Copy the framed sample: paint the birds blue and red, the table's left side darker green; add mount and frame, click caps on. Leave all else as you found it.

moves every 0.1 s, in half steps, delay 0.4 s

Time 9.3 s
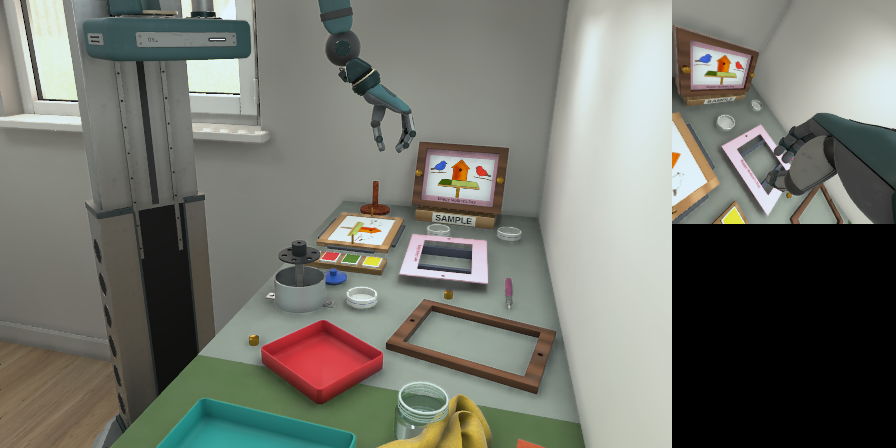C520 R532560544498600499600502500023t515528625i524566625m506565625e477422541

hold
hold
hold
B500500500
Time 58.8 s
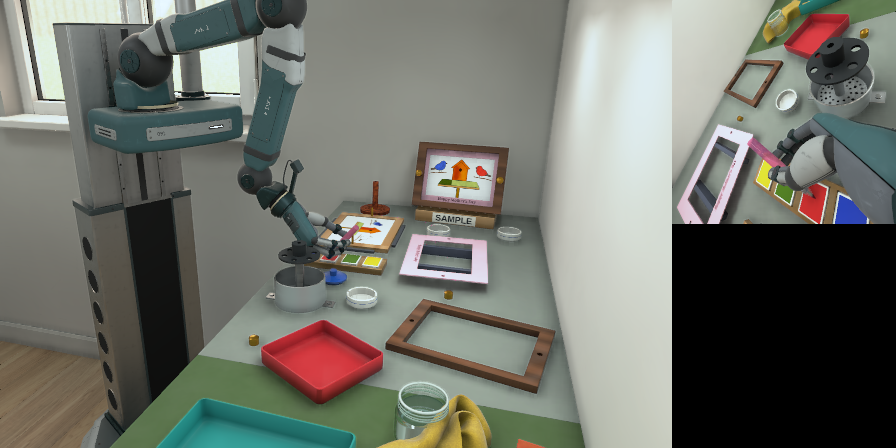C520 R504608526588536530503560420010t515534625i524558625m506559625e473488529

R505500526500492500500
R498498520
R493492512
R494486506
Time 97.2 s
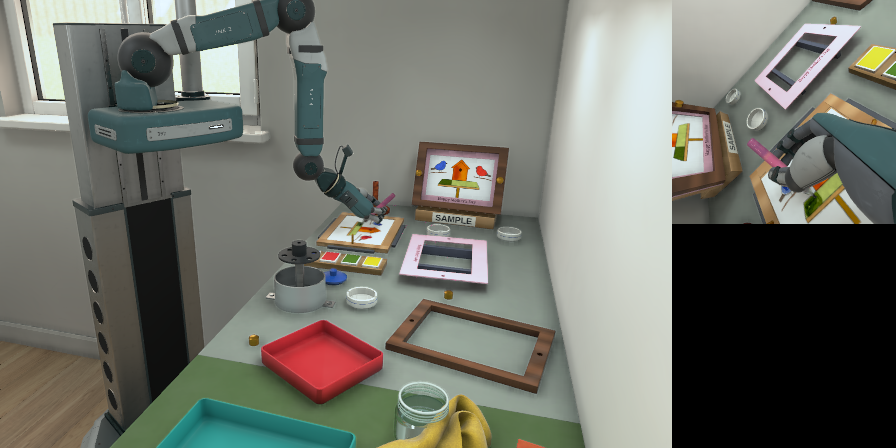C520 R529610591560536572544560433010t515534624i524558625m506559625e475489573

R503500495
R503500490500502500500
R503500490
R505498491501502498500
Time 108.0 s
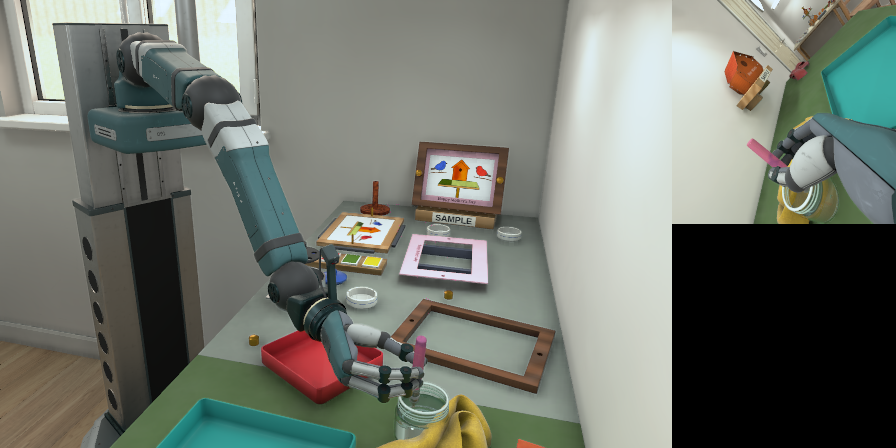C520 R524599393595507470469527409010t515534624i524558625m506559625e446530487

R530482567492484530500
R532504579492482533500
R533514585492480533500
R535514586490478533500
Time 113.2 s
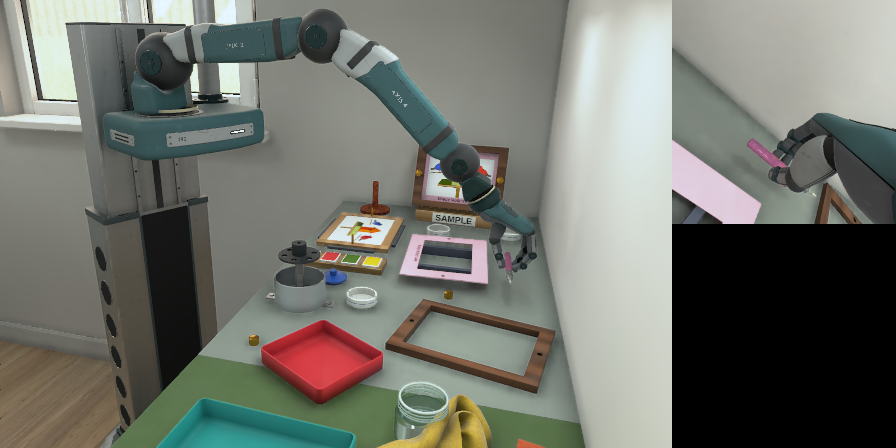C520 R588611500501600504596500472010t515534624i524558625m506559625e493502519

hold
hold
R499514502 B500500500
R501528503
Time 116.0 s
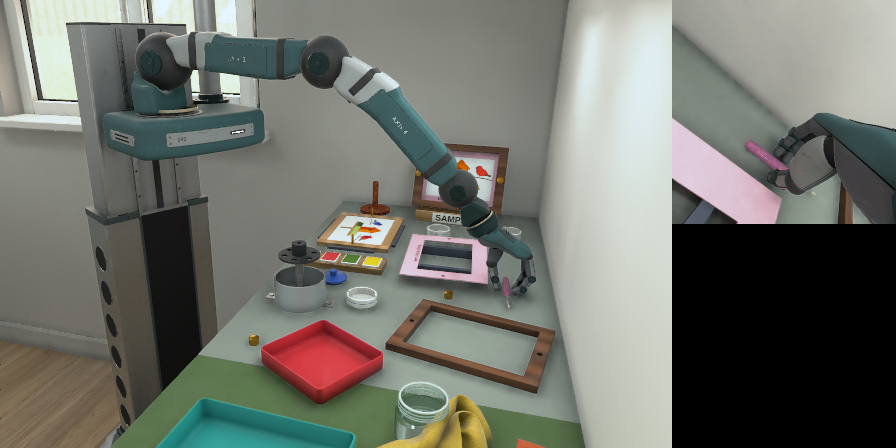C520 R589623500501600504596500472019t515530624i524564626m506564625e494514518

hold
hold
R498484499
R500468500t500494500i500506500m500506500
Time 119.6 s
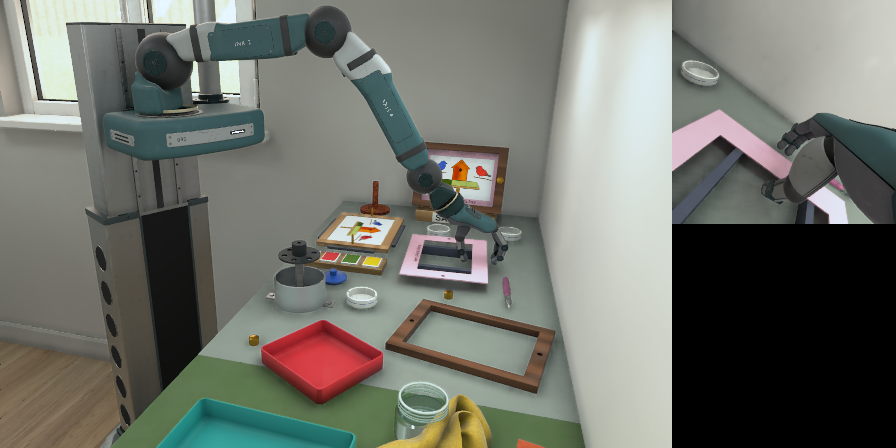C520 R582620531512599512597491475047t515516624i524578626m506579625e495500532

Rt500504500i500494500m500495500
Rt500505500i500494500m500495500
Rt500499500i500499500m500495500
Rt500503499i500497499m500499500
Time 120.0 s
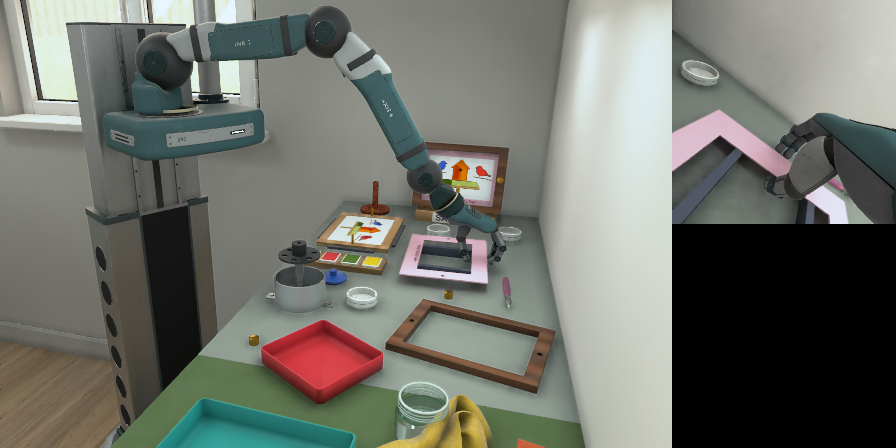C520 R582620531512599512597491475035t515522625i524571626m506572625e495500532

Rt501507498i499496498m500499499
Rt501513498i499494499m500498499
Rt501513498i499494499m500496499
Rm500496499
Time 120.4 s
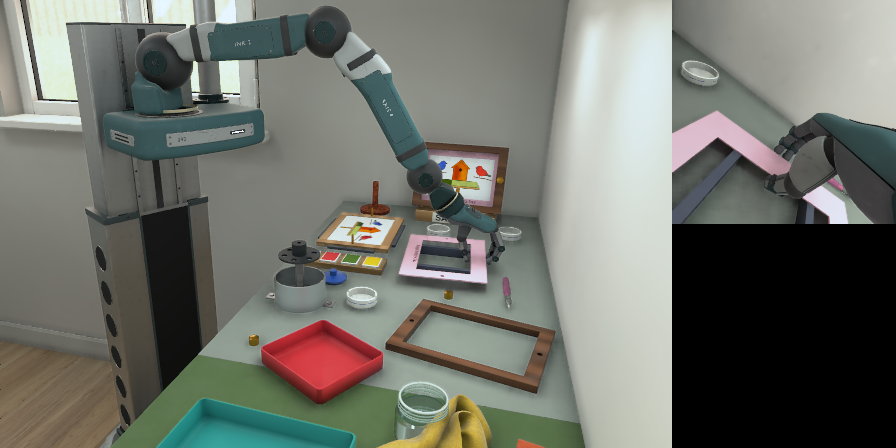C520 R582620531512599512597491475032t515521625i524568626m506568626e495500532

Ri499493498m500495498
hold
hold
hold
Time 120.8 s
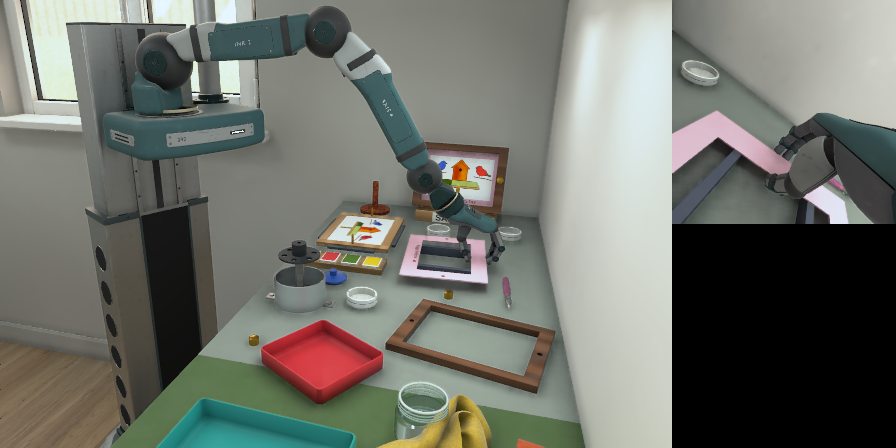C520 R582620531512599512597491475030t515524625i524568626m506569625e495500532

hold
hold
R500498500
R500486500
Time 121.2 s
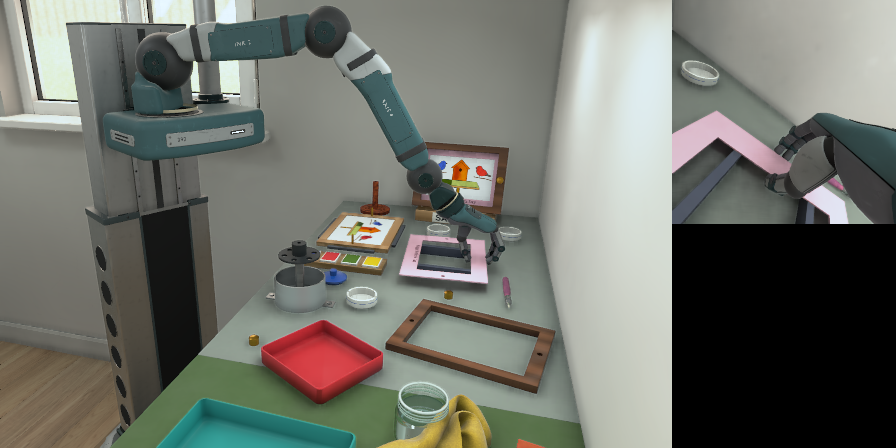C520 R582620531512599512597491475030t515523625i524567625m506568625e495500532

R500472500
R500460500
R498456499
R500460500
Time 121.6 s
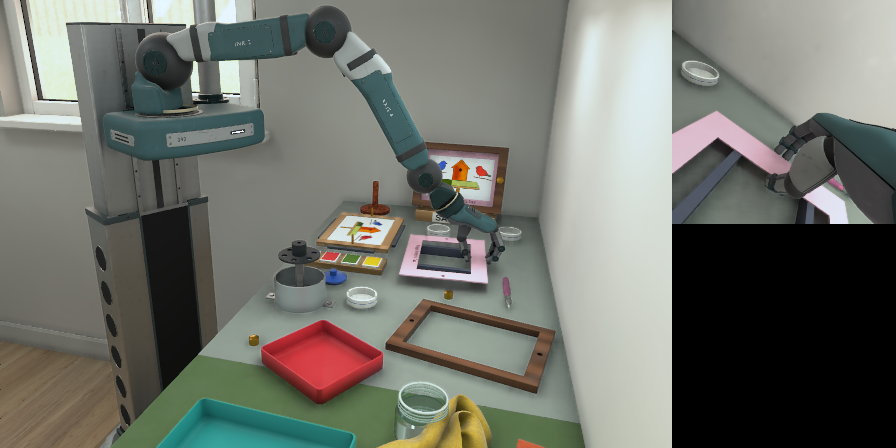C520 R582620531512599512597491475030t515523625i524567625m506568625e495500532

R500472500
R500486500502500501500
R500494500
R500498500
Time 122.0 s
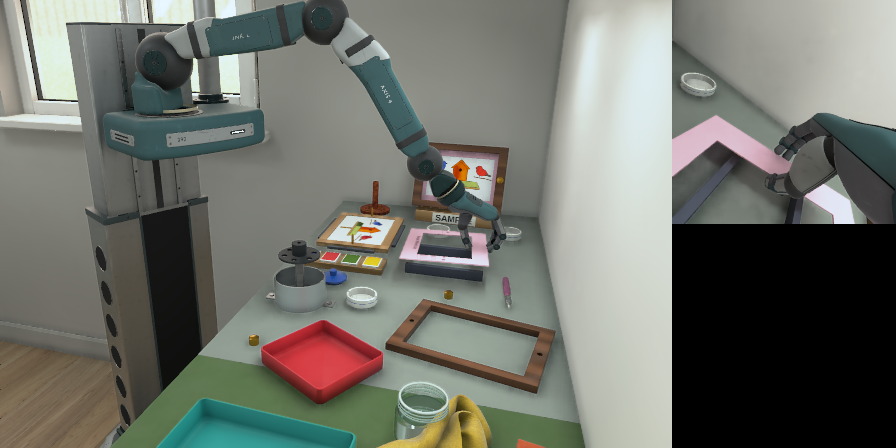C520 R582612531512599512597491475029t515523625i524567625m506568625e494494532

R500500500500500500500
R500500500
hold
hold
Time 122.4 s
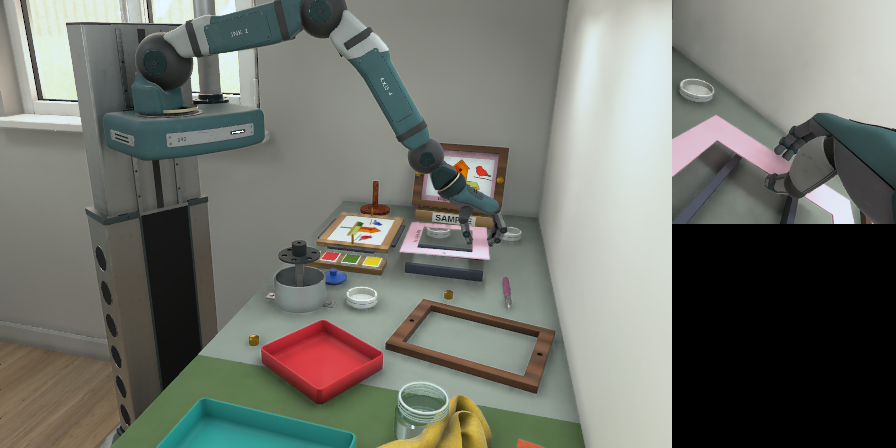C520 R582609531512599512596491475029t515523625i524567625m506568625e493491532

R498500515
R498500531503498499500
R496502554504496500500
R495504571504494500500
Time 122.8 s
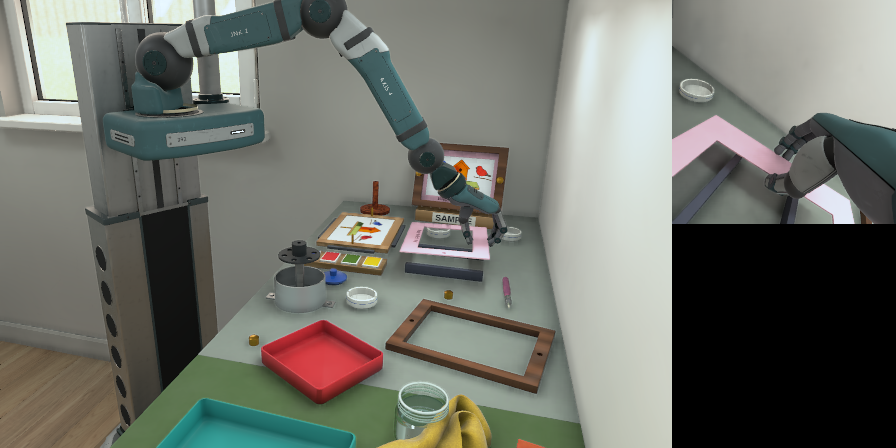C520 R582609531512599512596491475029t515523625i524567625m506568625e493491532

R493504586505492499500
R493504594507490500500
R494502589507492500500
R495502576504494500500
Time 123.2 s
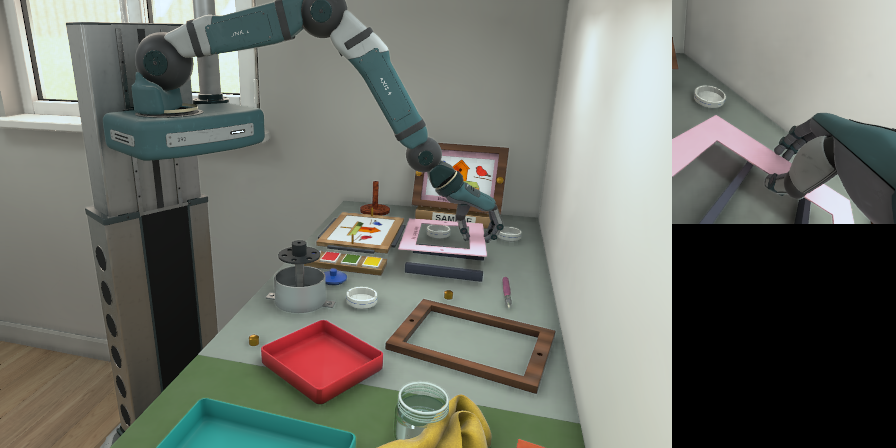C520 R581609539512598515597492477029t515523625i524567625m506568625e493490535

R495502555504494500500
R498502538
R499500521
hold
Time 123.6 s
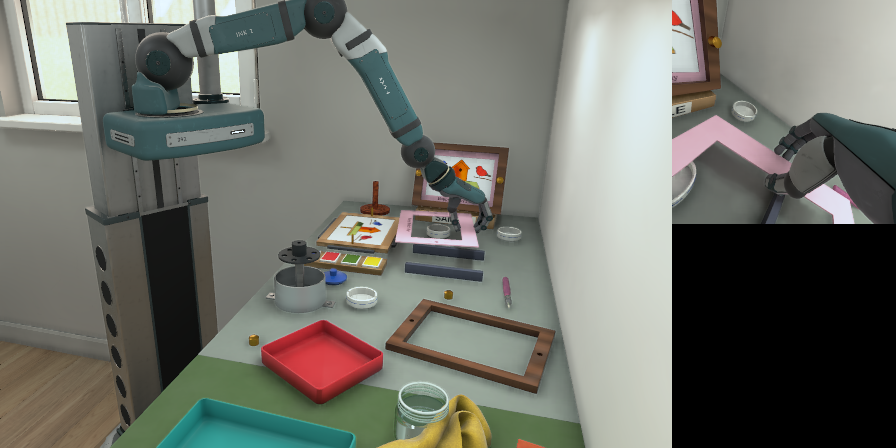C520 R580610556511597519598492482029t515523625i524567625m506568625e493491543

hold
hold
B500500497
B501500487
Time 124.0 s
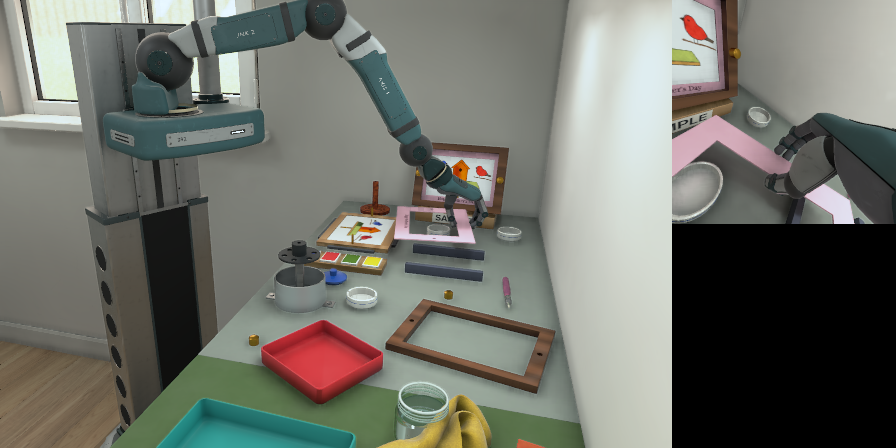C520 R580611563510597521599493484029t515523625i524567625m506568625e493492547

B502500472
R500500496 B503500457
B504500444
R499500497 B505500434
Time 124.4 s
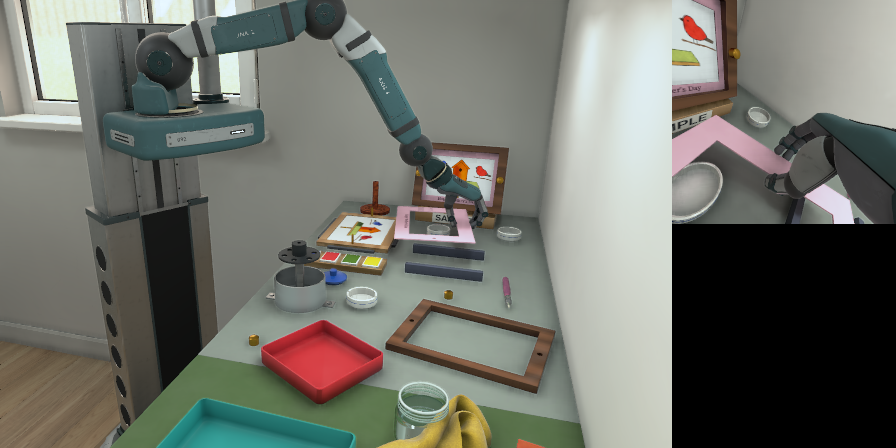C520 R580610562511597521598493484029t515523625i524567625m506568625e493491547

B506500427
B506500424
B506500423
R498498499 B505500425
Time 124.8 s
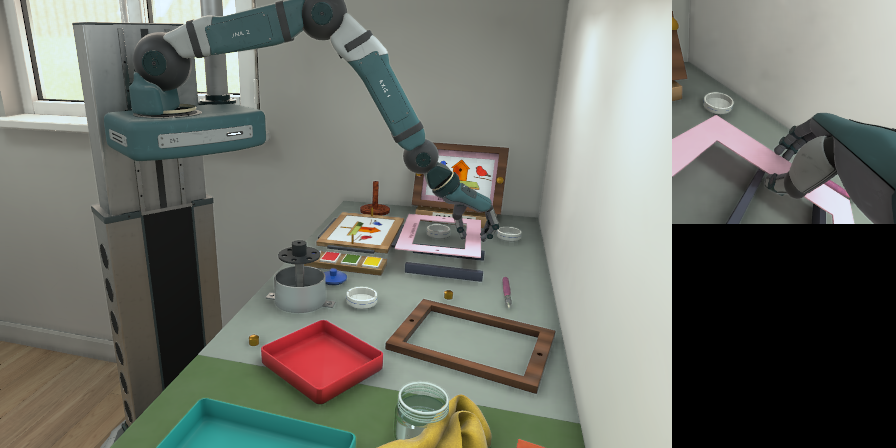C520 R581611538513597519595493471029t515523625i524567625m506568625e493491536

B505500430
B505500439
R500500500 B504500450
R500500502 B503500464
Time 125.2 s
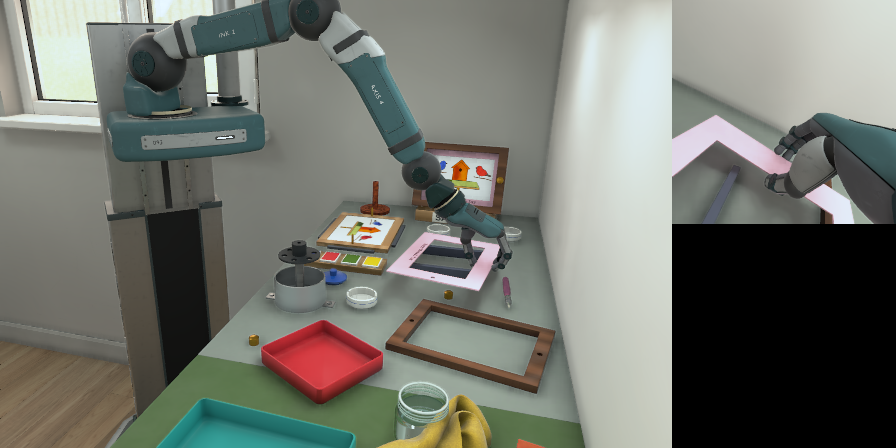C520 R575611497517597516587493451029t515523625i524567625m506568625e489491515

Ri500495499 B502500479
R500498502 B499500492
R502500502 B489500500
B475500502
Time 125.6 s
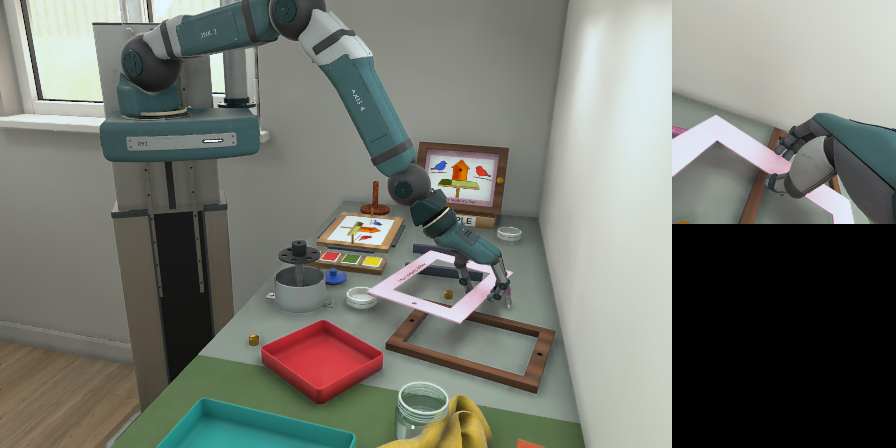C520 R565611467519597513578493437029t515523625i524567625m506568625e483491498

B461500503
B450500503
B442500503
B436500503
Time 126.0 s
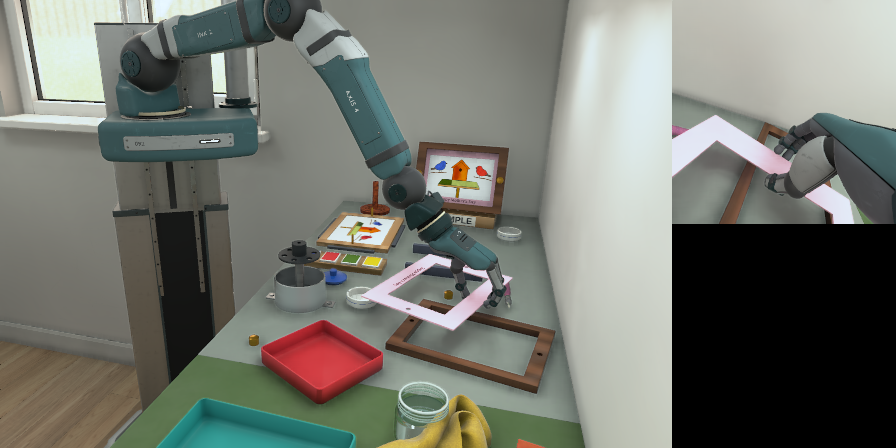C520 R563611466520597513576493436030t515524625i525568626m507568625e481491496

B435500503
B439499502
B447500502
B457500500
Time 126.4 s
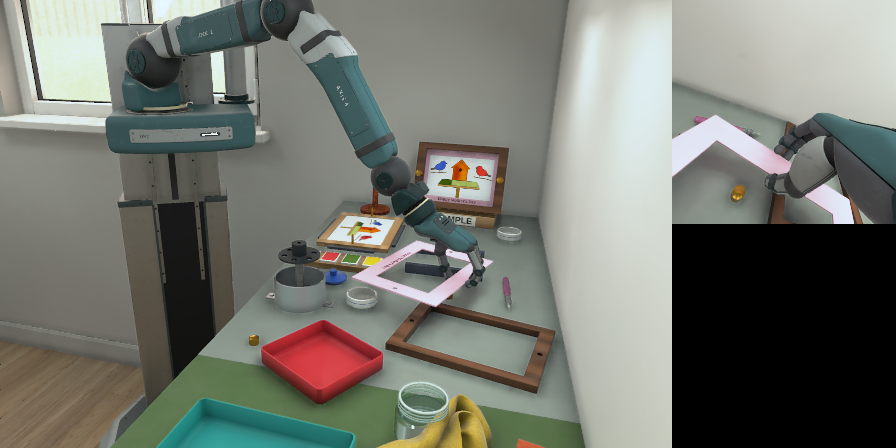C520 R559611487520597513576493436030t515524625i525567626m507568625e477491515

B470500499
B485500501
hold
hold
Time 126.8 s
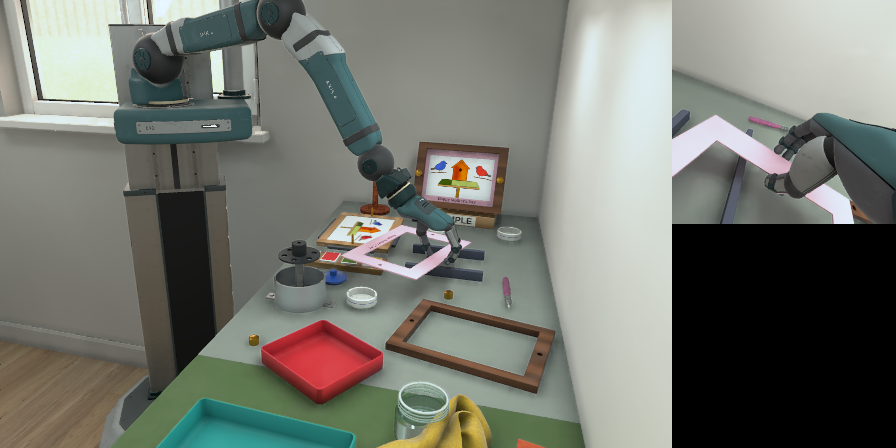C520 R554610512520597513577493436030t515524625i525567626m507568625e472491540

hold
hold
Rt502512497
hold
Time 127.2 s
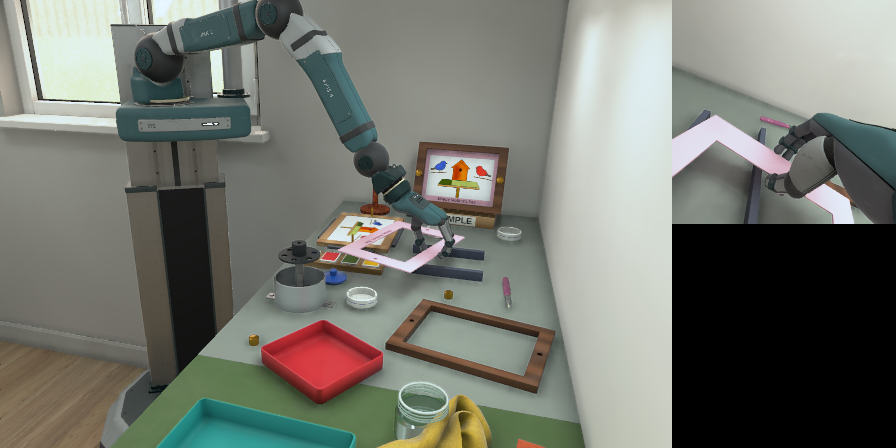C520 R553611518520597513577493437030t515524625i525567626m507568625e470491548

hold
hold
R496500516500498500500
R492500534500496500500
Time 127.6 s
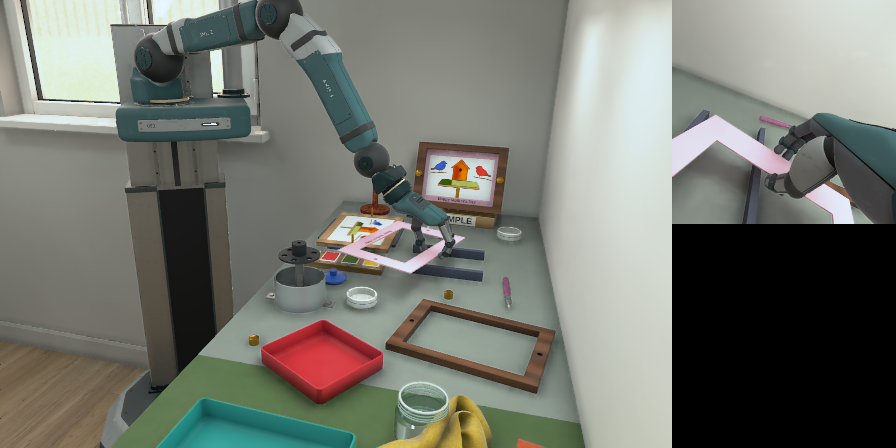C520 R553611518520597513577493437029t515524625i525568626m507568625e470491548

R486498556500492500500
R482498576500488500500
R480500594500486500500
R478500604500484500500
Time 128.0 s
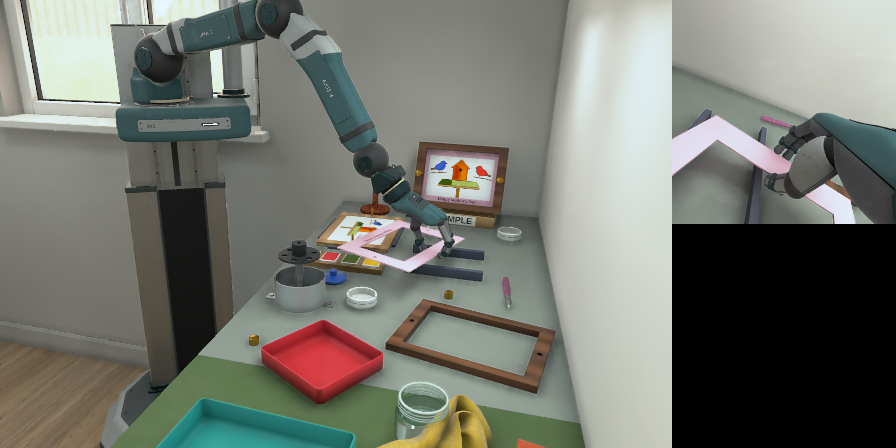C520 R552611520520597513578493437029t516524624i525568626m507568625e470491548

R476500610500482500500
R476500612502482500500
R476500614502482500500
R476500614502480500500
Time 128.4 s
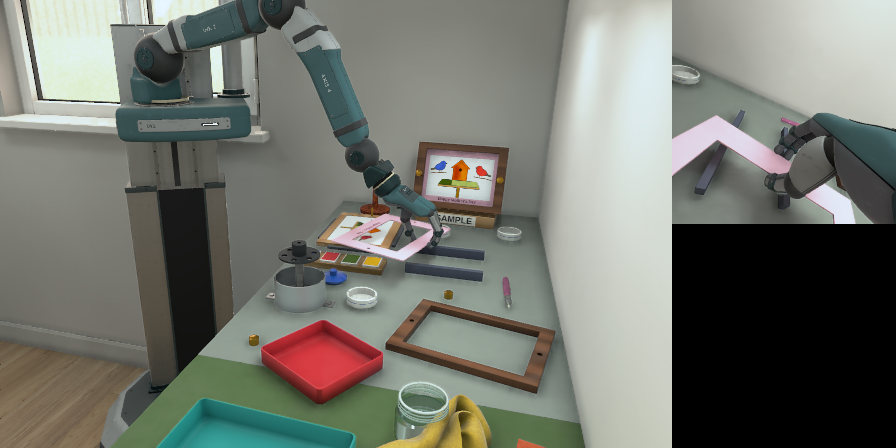C520 R548611536519597514582492444029t516524624i525568626m507568625e471487554

R476500612500480500500
R478498608500480500500
R480500598500482502500
R482502582502484502500
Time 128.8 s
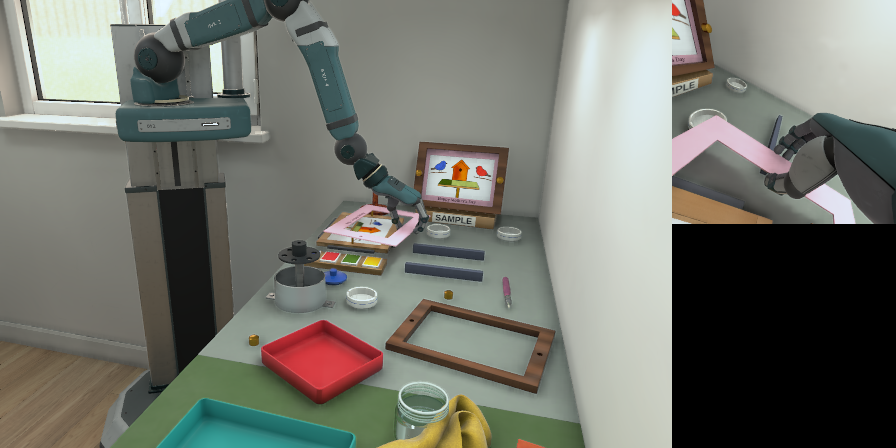C520 R543611558517597517589492455029t516524624i525568626m507568625e472482565

R488512554
R494518528502496500500
R500516510
hold
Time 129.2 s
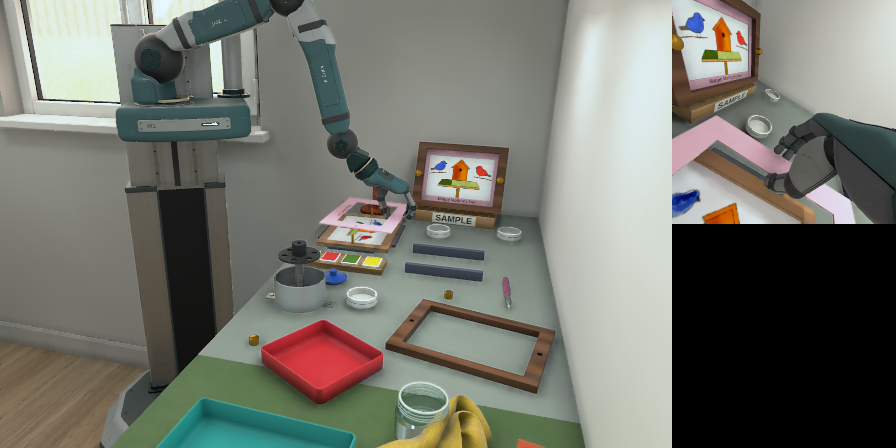C520 R539610578514597519594492468029t516524624i525568626m507568625e473480575

hold
hold
hold
R494506500498498498500
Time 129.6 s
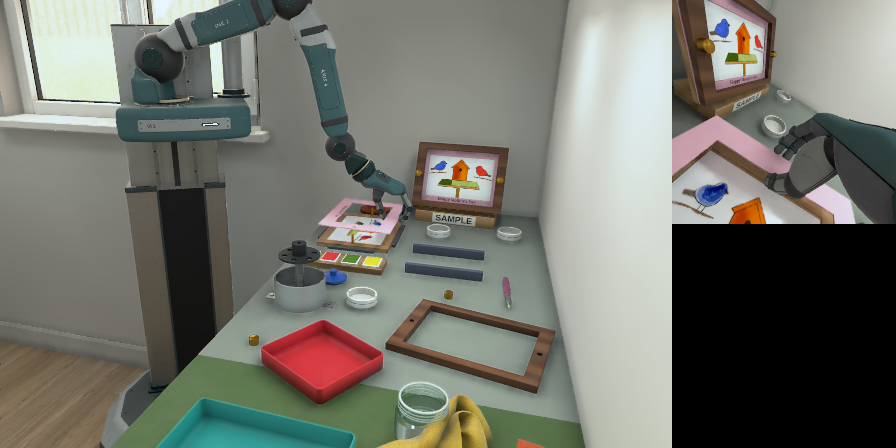C520 R538613583514597520595493470029t516524624i525568626m507568625e474481579

R488512500496496496500
R490516500
R496518500
R500518500
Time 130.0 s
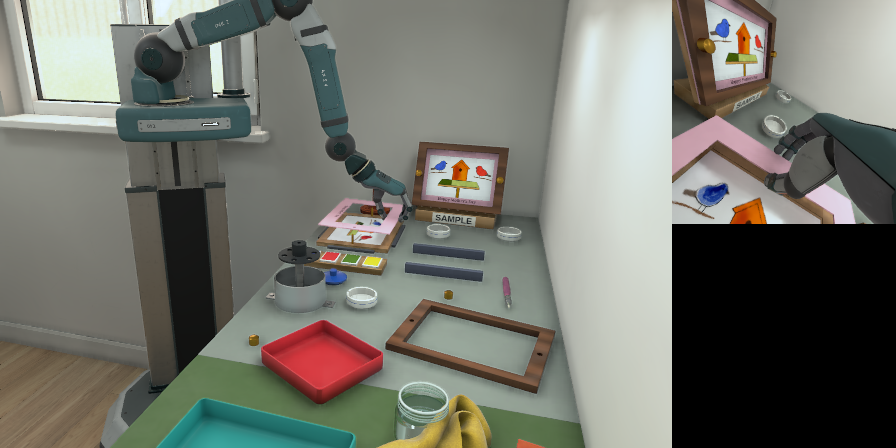C520 R538613584514597520595493470029t516524624i525568626m507568625e474482579

R500516500
hold
hold
R500500500
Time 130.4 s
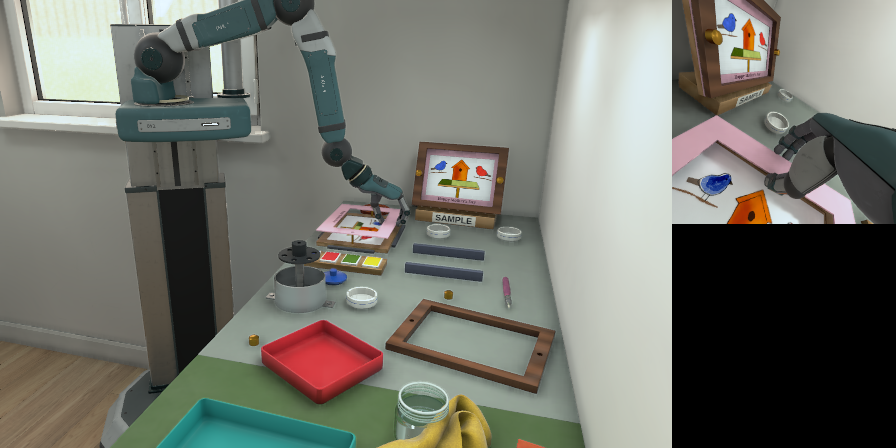C520 R536616584515597518596491472029t516524624i525568626m507568625e475484579

hold
hold
hold
R500506500
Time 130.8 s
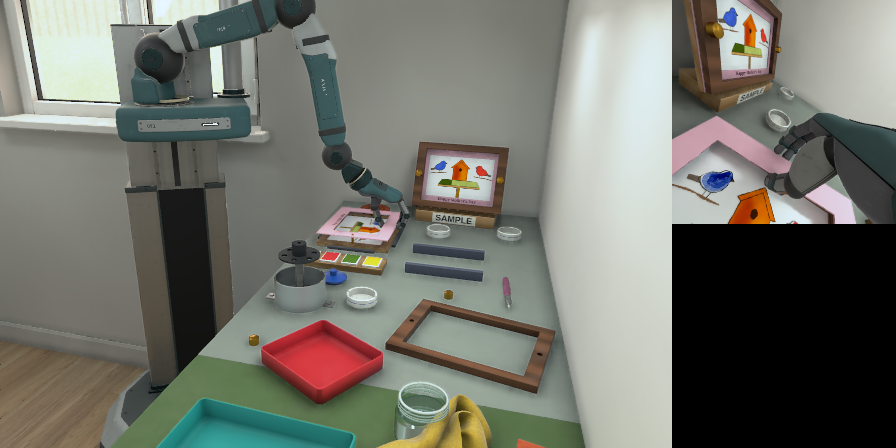C520 R536619584515597518596491472029t516524624i525568626m507569625e476486579

R500514500t500508498i499495499m500497499
R500512500t500503500i500498500m500499500
Rt500499500i500501500m500501500
Rt500497500i500503500m500503500
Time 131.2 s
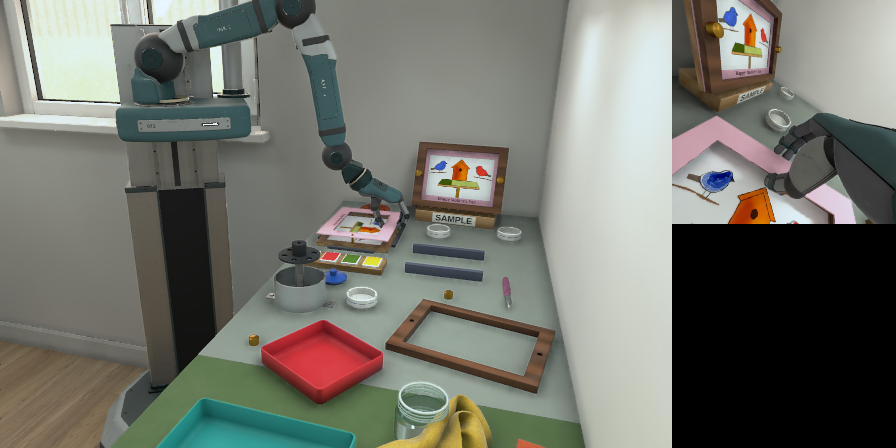C520 R536619584515597518596491472029t516524624i525568626m507569625e476486579

Rt500496500i500505500m500505500
Rt500492500i500510500m500508500
Rt500495500i499507500m500506500
hold
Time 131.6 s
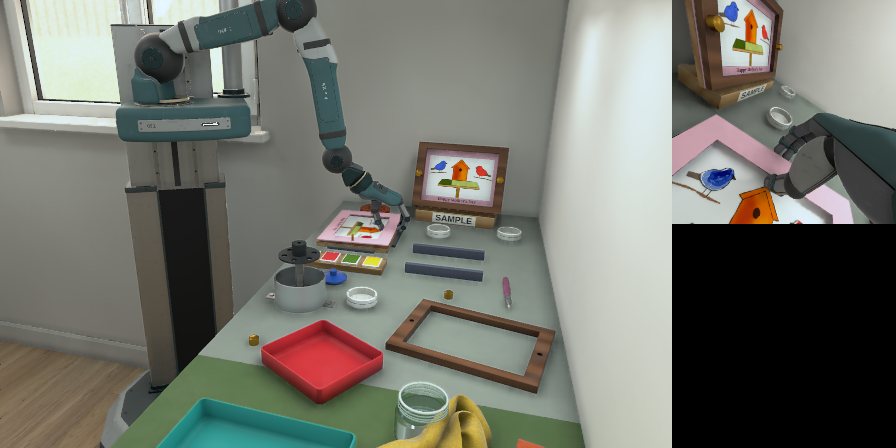C520 R536621584515597518596491472032t515522625i525569626m507569625e476488579

hold
hold
hold
hold
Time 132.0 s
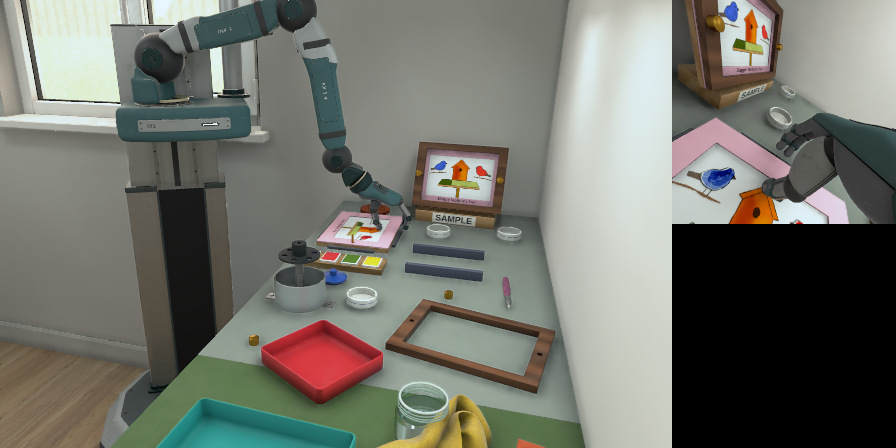C520 R536621584515597518596491472047t515516625i524578626m507577625e476488579

hold
hold
hold
R500498500
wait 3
R498484500
R498466496t500502500i500499500
R500450482498502500500t500506499i500497499m500498499
R500448462496504500500t500501500i500499500m499500500
R500464432494508500500t500504500i500498500m500498500
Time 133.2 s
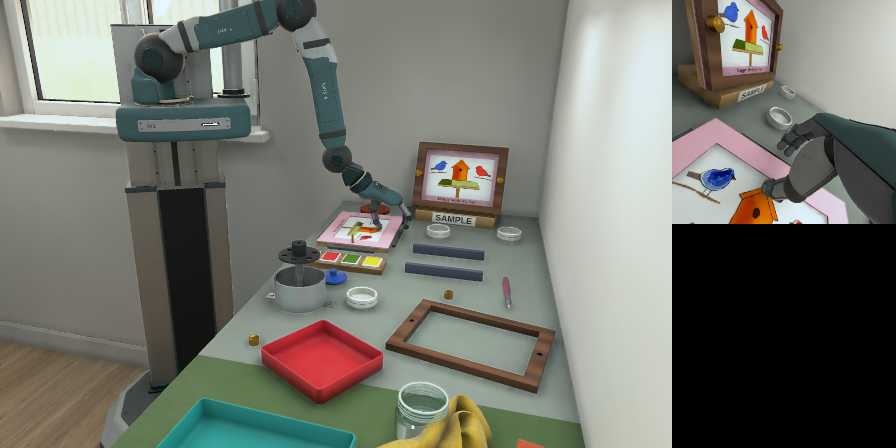C520 R536620584515597518596491472047t515516624i524578626m507577625e476488579

R498484406492510502500t500499500
R498494392490510504500i500499500
R498496390490510504500
R498498390490510504500
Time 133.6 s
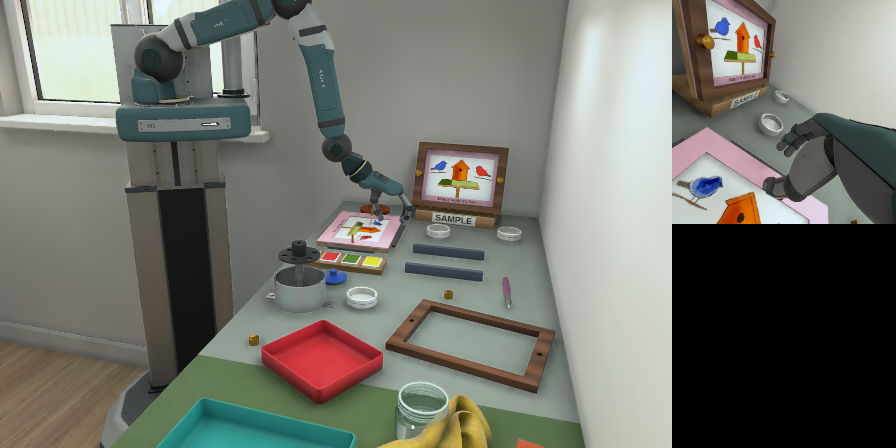C520 R536612580515597517595490471042t515519624i524576625m507576625e473480577

R498496388490510504500
R498496386490510506500
R496496388490508506500
R496496388490508506500
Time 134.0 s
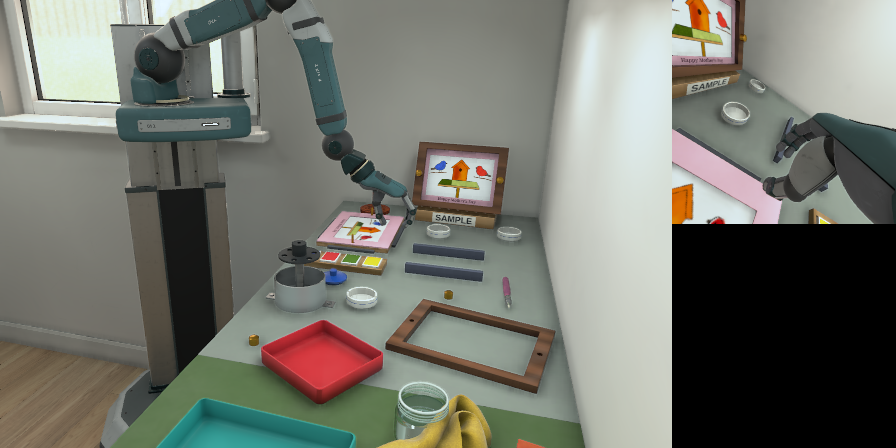C520 R536610560514598510593490465042t515519624i524575626m507575625e471478567

R498496388490508506500
R498496388492508506500
R496496388492508506500
R496496388492506506500
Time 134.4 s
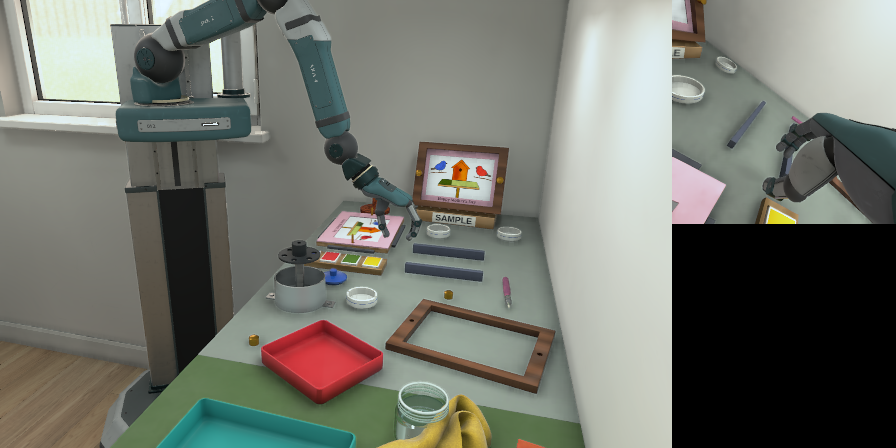C520 R536609537511599503591491459042t515519624i524575626m507575625e469479556

R498496388492506506500
R498496388492504506500
R498496388492504506500
R498496390492504506500
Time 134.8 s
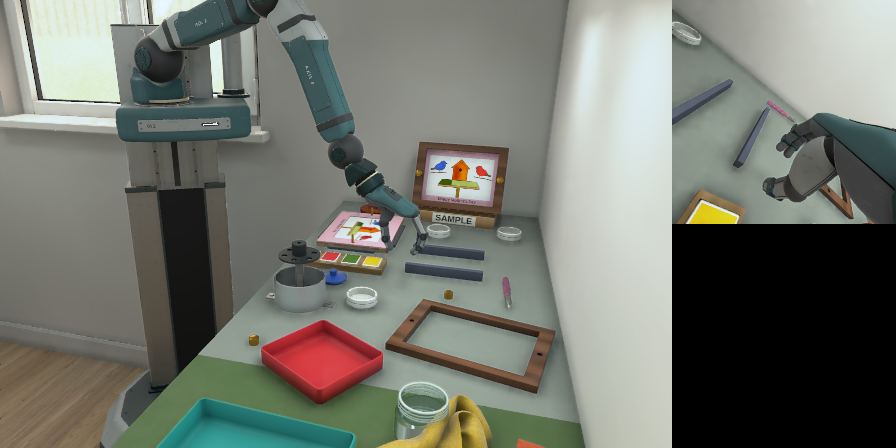C520 R536608515506600497589493455042t515519624i524575626m507575625e466482546

R496496392492504506500
R496498404494502506500
R498498420494502504500
R498498442496500504500
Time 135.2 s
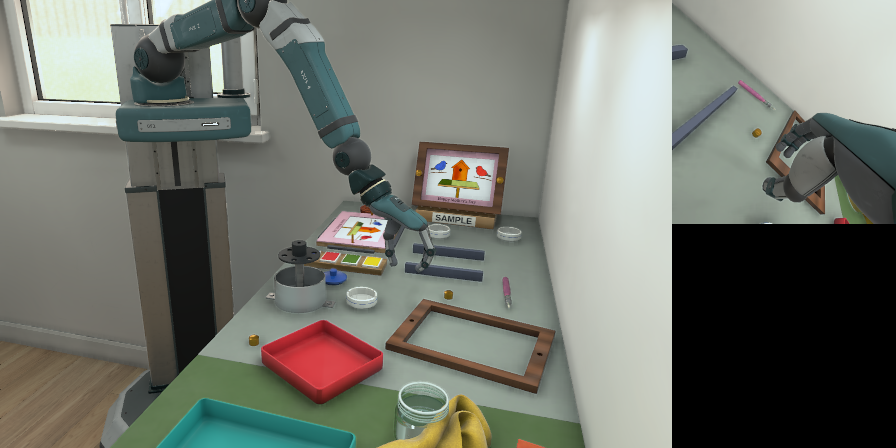C520 R535608492501600491588494452042t515519624i524575626m507575625e463487537

R498498462
R498498480498500500500
hold
hold
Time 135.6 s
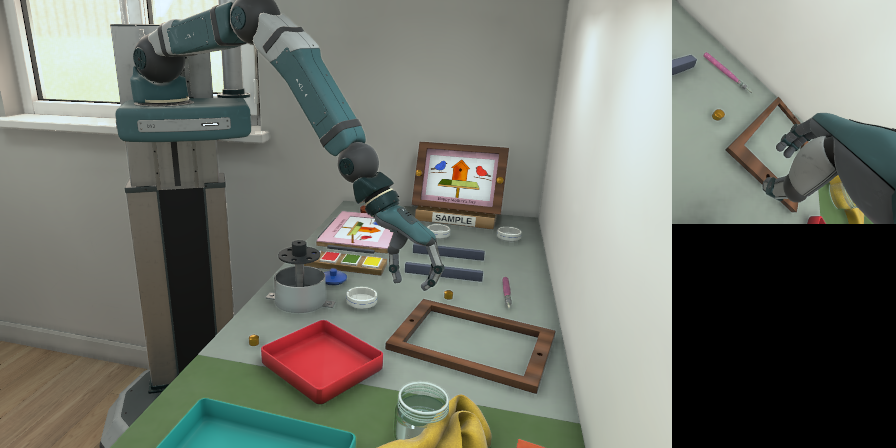C520 R535607474497599487587496451042t515519624i524575626m507575625e460495530

hold
hold
R502512496
R504526494
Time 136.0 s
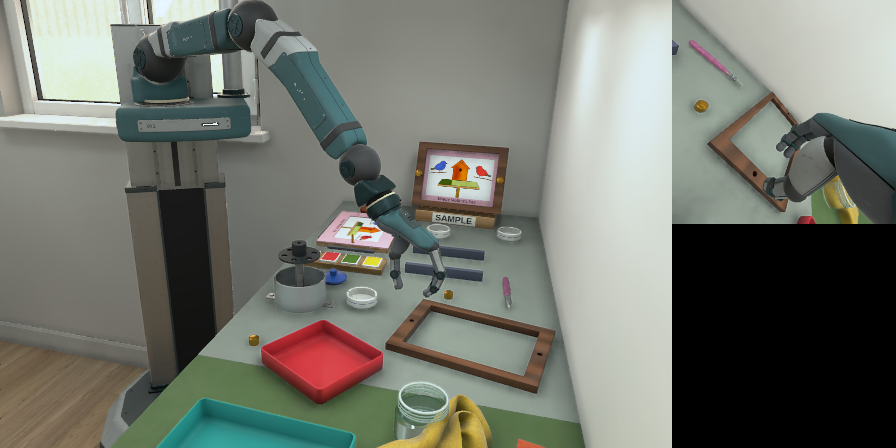C520 R535607467496599486587496451042t515519624i524575626m507575625e459497528

R504544492500500502500
R504552490
R502554492
R500546496
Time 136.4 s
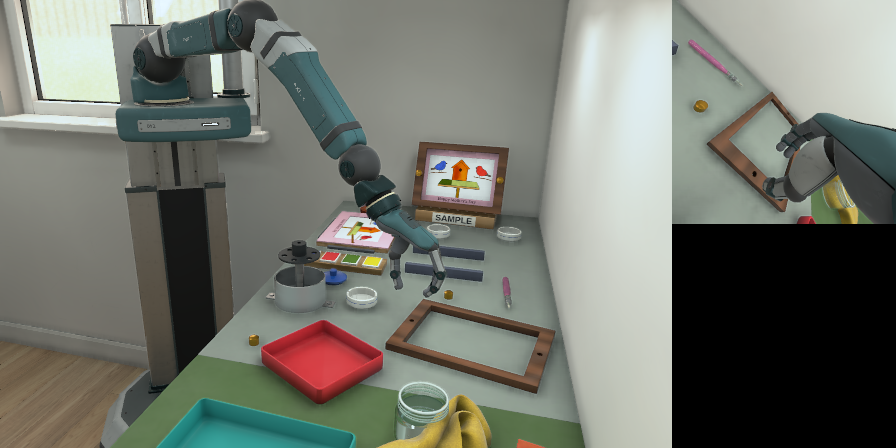C520 R535608467496599485587496451042t515519624i524575626m507575625e459498528

R500536500
R500526500
R500516500
hold
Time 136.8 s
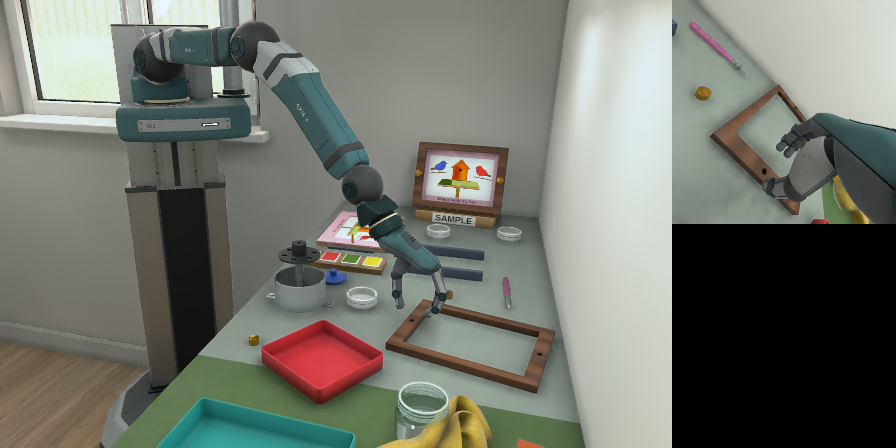C520 R536617465495599486587497451042t515519624i524575626m507575625e460508527

hold
Rt500504500i500494499m500496500
Ri500494499
Rt500504500i500495500m500496500
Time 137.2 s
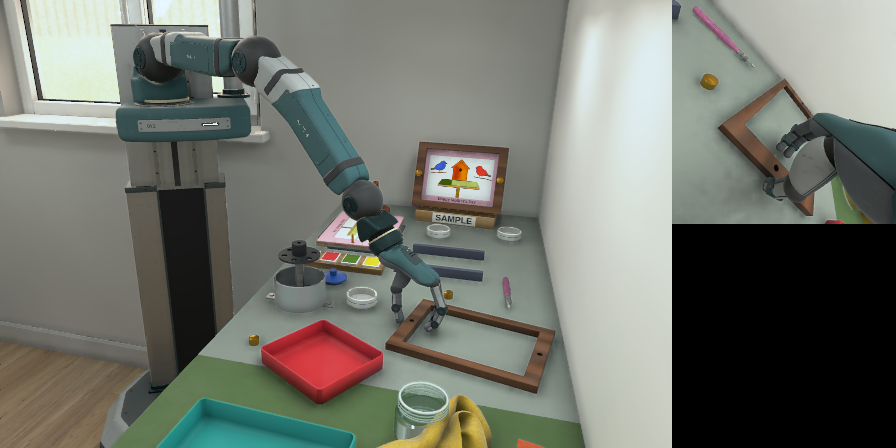C520 R536623465495599486587497451042t515519624i524575626m507575625e460514527

Rt500503500i500496500m500496500
Rt500503500m500496500
Rt500504500i500496500m500496500
Ri500496500m500496500
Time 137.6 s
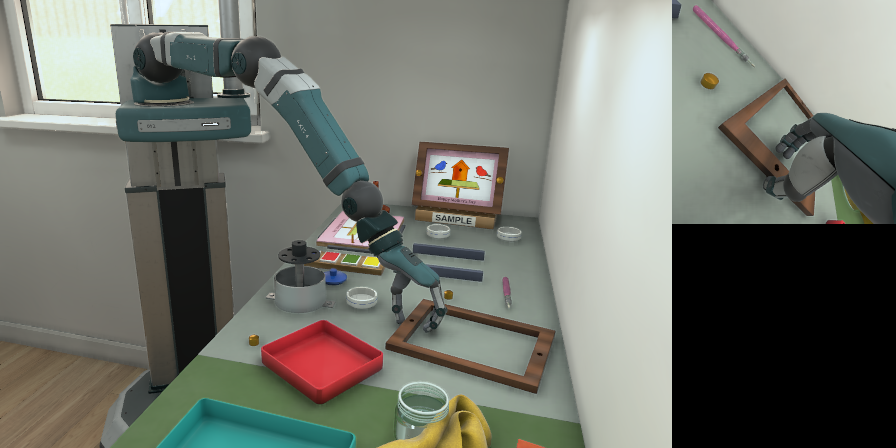C520 R536623465495599485587497451038t515520624i524572625m507573625e460514527

Rt500504500i500496500m500496500
Rt500504500i500496500m500496500
Rt499504500i500496500m500496500
Rt499499500i500501500m500496500
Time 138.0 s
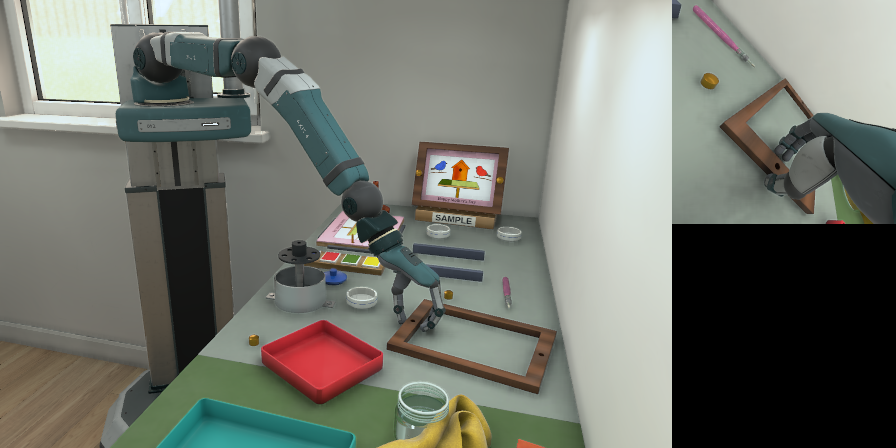C520 R536623465495599485587497451029t516524624i524567625m507568625e460514527

Rt500505499i500498499m500499499
Rt501514496i499494498m499495498
Rt502523493i498490497m499492496
Rt502523493i498489497m499490496
Rt502523493m500489496
